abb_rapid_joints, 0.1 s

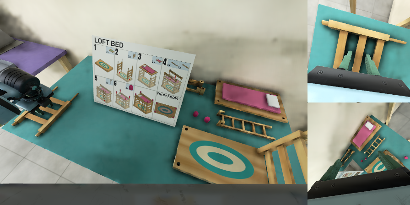R joints 139 69 -61 120 -86 115 109, 424 -365 409, 46 -12 -88, -78 -53 -34, 110. L joints 70 59 -42 91 -133 93 90, 531 510 21, 12 33 -94, 94 -34 0, 40. Torso joints 371. Base. Head 0 53. Camera 201 0 505, 60 0 -80, 0 -100 0
T_ROB_R: MoveAbsJ [139.2,68.5,-61.2,120.5,-85.7,115.1,109.0], vmax, fine, tool0;
T_ROB_R: g_MoveTo 110.0;
T_ROB_L: MoveAbsJ [70.1,59.1,-42.4,91.0,-133.3,93.0,90.1], vmax, fine, tool0;
T_ROB_L: g_MoveTo 40.1;
Set_torso [371.4];
Set_base [0.0,0.0,0.0];
Set_head [0.1,53.0];

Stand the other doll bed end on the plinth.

T_ROB_L: MoveAbsJ [70.3,58.8,-42.7,90.9,-133.9,93.2,90.2], vmax, fine, tool0;
T_ROB_L: g_MoveTo 0.1;
Set_head [0.2,52.9];
